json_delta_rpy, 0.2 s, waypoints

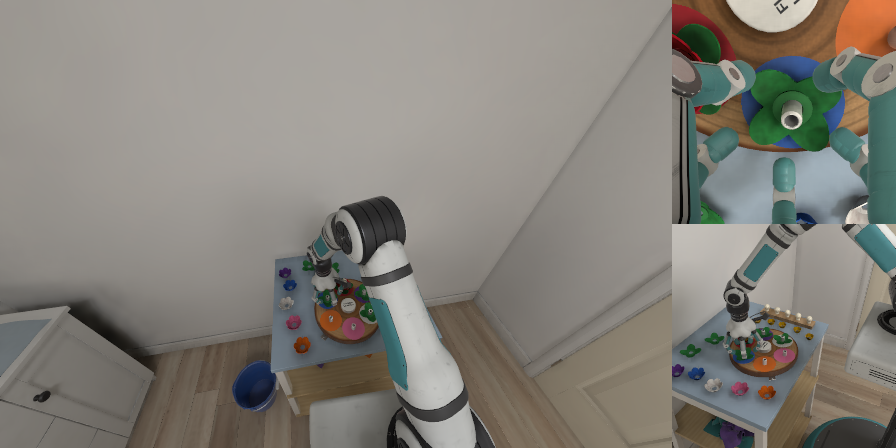R 562 138 64, 0 -11 -99, -1 99 -11, 69, tips 0 -43 146, 40 -13 147, 25 34 146, -25 34 147, -40 -13 146. Base. Camera 27 177 873, 77 -10 -63, -13 -99 0

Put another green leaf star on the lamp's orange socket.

{"arm": {"position": {"x": 22.8, "y": 8.0, "z": 7.1}, "rotation": {"roll": 0.0, "pitch": 0.0, "yaw": 4.5}, "thumb": {"thumb_x": 0.0, "thumb_y": 0.1, "thumb_z": 0.1}, "index": {"index_x": 0.0, "index_y": -0.1, "index_z": 0.0}, "middle": {"middle_x": -0.1, "middle_y": 0.4, "middle_z": 0.2}, "ring": {"ring_x": 0.0, "ring_y": -0.3, "ring_z": 0.0}, "little": {"little_x": -0.5, "little_y": -0.1, "little_z": 0.2}}, "base": {"forward": 0.0, "left": 0.1, "turn_left": 0.0}}
